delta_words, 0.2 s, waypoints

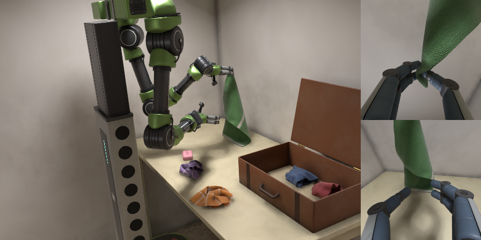R 121 609 1831, 70 31 64, 68 0 -74, 40, tips 0 -29 146, 12 28 147, -12 28 147. L 242 394 1968, 85 26 45, -52 33 79, 0, tips 0 5 145, 12 -8 147, -12 -5 147. Base. Camera 815, -3 31 95, 100 9 0

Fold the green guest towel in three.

R left 1 down 1 tipnear 1 tipleft 1 open 1t500500500i500500500m500500500 L up 1 tipaway 0 open 1t500477486i500519491m500518491 B500500500
